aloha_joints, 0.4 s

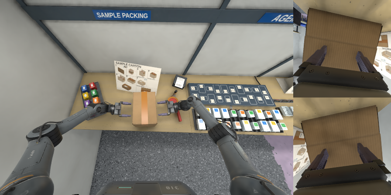R joints 35 26 -53 44 -68 35 -13, 455 -107 925, -3 94 -34, -100 -3 -1, 93. L joints 42 42 -88 64 -22 50 25, 447 145 926, 3 -94 -34, 100 3 0, 94. Torso joints 622. Base. Head 0 67. Camera 218 0 1731, 39 0 -92, 0 -100 0
[0.734, 0.725, -1.532, 1.115, -0.379, 0.867, 0.430, 1.00, 0.608, 0.452, -0.918, 0.760, -1.183, 0.612, -0.223, 0.99, 0.622, 0.000, 0.000, 0.000, 0.001, 1.170]

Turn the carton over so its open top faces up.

[0.727, 0.705, -1.518, 1.138, -0.376, 0.823, 0.438, 1.00, 0.574, 0.439, -0.879, 0.813, -1.154, 0.559, -0.189, 0.99, 0.622, 0.000, 0.000, 0.000, 0.000, 1.169]
